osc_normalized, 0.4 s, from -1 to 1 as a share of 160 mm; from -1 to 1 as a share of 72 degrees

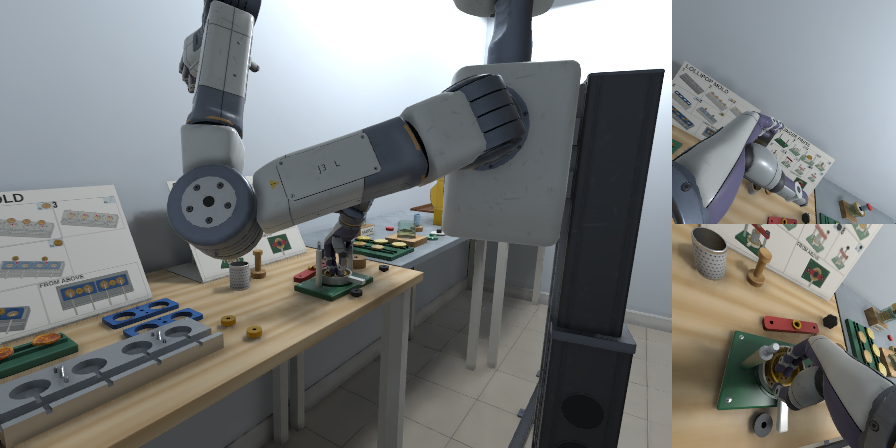R 423 -119 49, -13 9 -99, 80 -58 -16, 15, tips 15 32 123, 23 62 125, 7 62 125, -10 42 64, -22 40 58. L 553 137 509, 24 -91 -34, -95 -29 9, 96, tips 15 12 123, 21 -106 124, 4 -106 125, -13 -107 122, -28 -104 102. Base. Camera 2 779 368, 42 -89 -19, -90 -43 1

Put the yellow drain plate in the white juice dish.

[0.003, -0.002, 0.176, 0.000, 0.000, 0.000, 0.59, -0.001, -0.006, 0.006, 0.000, 0.000, 0.000, 0.000, 0.000, 0.000, 0.000, -0.009, 0.006, 0.005, -0.006, 0.004, 0.000, 0.000, 0.000, 0.000, 0.000, 0.000, -1.00, 0.000, 0.000, 0.000, 0.000, 0.000, 0.000, 0.000, 0.000, 0.000, 0.000, 0.000, 0.000, 0.000, 0.000, 0.000, 0.000, 0.000, 0.000]
